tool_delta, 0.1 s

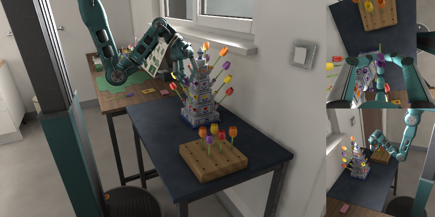R 78 324 878, 14 98 -15, -92 18 35, 23, tips 0 -19 152, 16 9 153, -18 11 153. Base. Camera 608, -3 46 89, 100 7 0

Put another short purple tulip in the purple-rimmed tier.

R462523468509501495485t500503499i497498499m503499499 B500500500
